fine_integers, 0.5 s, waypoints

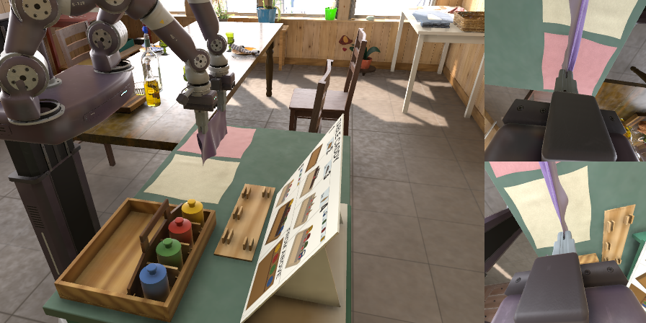R 397 88 1028, 0 1 -100, 100 -7 0, 2. L 407 266 1028, 1 0 -100, -100 5 -1, 2. Base. Camera 760 -899 1538, -20 83 -52, 97 22 -2
39653,8767,102769,-22889,-21447,-165,192,40701,26634,102801,-21551,22751,-46,225,0,0,0

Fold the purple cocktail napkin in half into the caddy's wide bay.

36943,1193,103808,-22799,-21545,-136,0,37930,18969,103748,-21659,22674,-48,511,-3,-2,1
